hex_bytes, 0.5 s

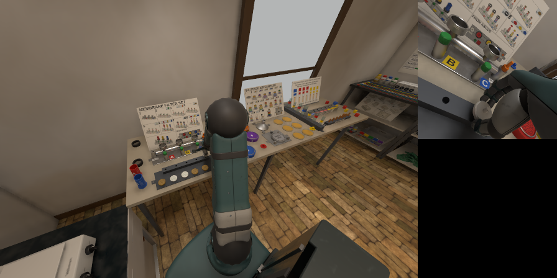R -21 658 616, 0 100 0, -14 0 99, 31, tips 16 23 124, 24 69 125, 7 70 125. Base. Head -38 41. Camera 709, 0 65 76, 100 0 0

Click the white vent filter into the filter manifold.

9D485E462816808713D608008247F47FE7EA7F280A7E97F5800800800800800
